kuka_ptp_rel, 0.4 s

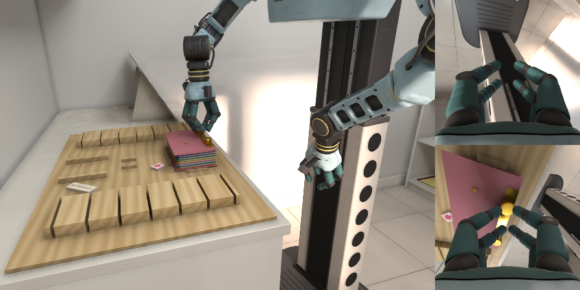R joints 22 47 -61 120 -137 86 55, 319 -145 884, -1 6 -100, -99 -12 0, 15, tips 18 -16 130, 19 16 130, -19 9 128, -19 -9 128. L joints 32 45 -114 110 -140 38 3, 74 86 760, -31 -35 -88, 22 -93 29, 19, tips 19 18 131, 19 -18 131, -19 -18 131, -19 18 131. Torso joints 831. Base. Camera 666 633 1140, -43 -84 -34, -89 46 -2

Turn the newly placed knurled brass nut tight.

R: GRIP(26.3)
R: SET_thumb({thumb_x 0.1, thumb_y -8.4, thumb_z 1.0})
R: SET_index({index_x 1.0, index_y 10.6, index_z 2.0})
R: SET_middle({middle_x 0.0, middle_y 6.2, middle_z 0.0})
R: SET_ring({ring_x 0.0, ring_y -6.2, ring_z 0.0})
L: GRIP(19.9)
